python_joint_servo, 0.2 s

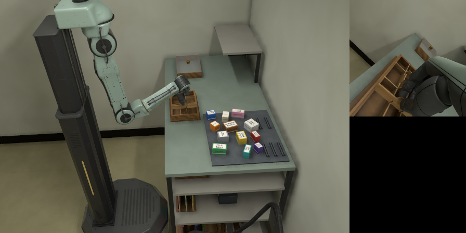R joints -16 0 114 38 -93 -69, 435 240 85, 13 8 -99, -4 100 8, 0, tips 19 48 148, 31 65 150, 8 64 149, -14 51 67. Torso joints 716. Base. Camera 359 -1313 1178, 1 79 -61, 100 -5 -5
arm.servo_j([-0.275, -0.006, 1.986, 0.671, -1.632, -1.210])
arm.gripper.move(0.000)
arm.move_thumb(0.019, 0.048, 0.148)
arm.move_index(0.031, 0.065, 0.150)
arm.move_middle(0.008, 0.064, 0.149)
arm.move_ring(-0.014, 0.051, 0.067)
torso.move(0.716)
base.move(0.000, 0.000, 0.000)

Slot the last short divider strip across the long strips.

arm.move_thumb(0.021, 0.062, 0.143)
arm.move_index(0.029, 0.058, 0.147)
arm.move_middle(0.007, 0.056, 0.146)
arm.move_ring(-0.014, 0.052, 0.067)
